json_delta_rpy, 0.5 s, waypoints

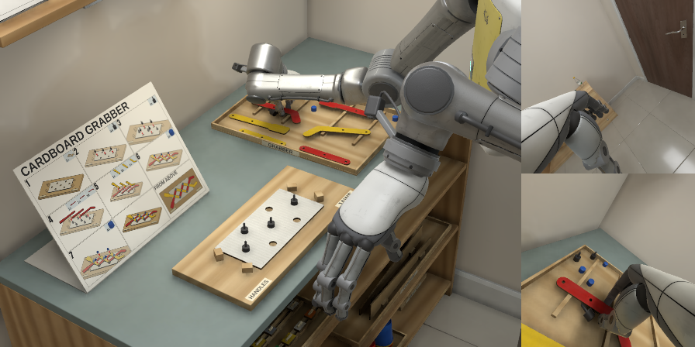R 509 -640 23, -2 -4 -100, -46 -89 5, 8, tips 16 33 134, 17 66 136, 7 47 74, -11 43 65. L 325 507 480, 0 -1 -100, -64 -76 1, 104, tips 9 10 133, 25 -112 135, 6 -113 135, -11 -113 131. Base. Camera 345 1254 1159, 10 -81 -58, -99 -10 -4

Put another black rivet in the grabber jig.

{"right": {"position": {"x": -9.8, "y": -15.4, "z": 63.2}, "rotation": {"roll": -0.1, "pitch": -0.1, "yaw": 5.1}, "grip": 0.00, "thumb": {"thumb_x": 0.9, "thumb_y": 11.1, "thumb_z": -3.0}, "index": {"index_x": 1.6, "index_y": -11.1, "index_z": -3.2}, "middle": {"middle_x": 0.1, "middle_y": 0.1, "middle_z": -5.2}, "ring": {"ring_x": 0.0, "ring_y": 1.2, "ring_z": -3.9}}, "left": {"position": {"x": 0.1, "y": 0.0, "z": 0.0}}, "base": {"forward": 0.1, "left": 0.1, "turn_left": 0.0}}
